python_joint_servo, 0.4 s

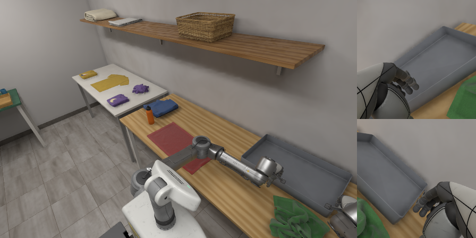R joints 104 84 -121 110 63 -26 57, 692 -400 212, 8 2 -100, 98 17 9, 63, tips 12 11 134, 25 90 135, 7 90 135, -11 91 131. L joints 82 20 -75 92 44 -87 89, 691 -110 178, 3 0 -100, -100 0 -3, 82, tips 11 -2 134, 25 -100 136, 7 -101 135, -12 -101 132. Torso joints 693. Base. Camera -92 -326 1131, 50 64 -58, 74 -66 -9
right.servo_j([1.809, 1.464, -2.119, 1.912, 1.098, -0.458, 0.995])
right.gripper.move(0.063)
right.move_thumb(0.012, 0.011, 0.134)
right.move_index(0.025, 0.090, 0.135)
right.move_middle(0.007, 0.090, 0.135)
right.move_ring(-0.011, 0.091, 0.131)
left.servo_j([1.437, 0.350, -1.303, 1.606, 0.773, -1.510, 1.562])
left.gripper.move(0.082)
left.move_thumb(0.011, -0.002, 0.134)
left.move_index(0.025, -0.100, 0.136)
left.move_middle(0.007, -0.101, 0.135)
left.move_ring(-0.012, -0.101, 0.132)
torso.move(0.693)
base.move(0.000, 0.000, 0.000)

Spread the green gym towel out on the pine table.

right.move_ring(-0.011, 0.090, 0.131)
left.servo_j([1.433, 0.334, -1.312, 1.579, 0.766, -1.483, 1.542])
left.move_middle(0.007, -0.100, 0.135)
left.move_ring(-0.012, -0.099, 0.132)
